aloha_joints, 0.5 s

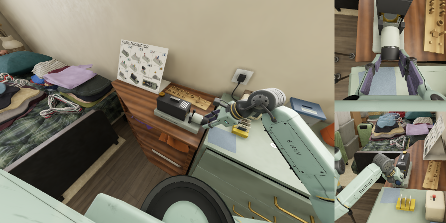R joints 85 82 -69 127 -72 84 -37, 615 -44 896, 21 46 -86, 97 -19 13, 44. Torso joints 591. Camera 232 28 1321, 65 24 -72, 34 -94 0
[1.477, 1.425, -1.201, 2.213, -1.255, 1.459, -0.652, 0.37, 0.591]

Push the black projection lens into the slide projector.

[1.464, 1.430, -1.202, 2.218, -1.260, 1.451, -0.635, 0.47, 0.591]
